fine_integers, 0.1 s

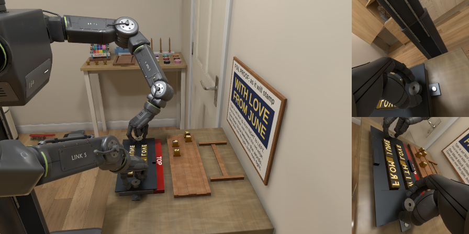R 397 -190 35, 0 1 -100, 70 72 1, 32, tips 13 17 104, 20 61 105, 5 62 105, -8 35 50, -18 34 45. L 404 49 39, -3 -1 -100, 91 42 -3, 32, tips 12 -17 104, 19 -61 105, 6 -61 105, -8 -34 50, -18 -33 46. Base. Camera 462 -766 555, 9 88 -47, 99 -11 0
39737,-18967,3545,-11786,-29102,-221,3173,1293,1715,10447,2023,6112,10518,495,6184,10485,-813,3505,4961,-1835,3365,4500,40431,4915,3890,-16764,-26340,334,3153,1204,-1712,10412,1920,-6103,10501,562,-6147,10538,-804,-3441,4968,-1792,-3311,4562,0,0,0

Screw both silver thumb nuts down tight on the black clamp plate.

40159,-19157,3883,-6303,-30865,-426,3186,1297,1746,10448,2026,6162,10496,495,6204,10545,-820,3417,5247,-1833,3416,4698,40453,4844,3930,-9792,-29734,517,3123,1210,-1746,10394,2026,-6095,10515,561,-6252,10584,-807,-3407,5341,-1749,-3278,4718,-3,6,-1
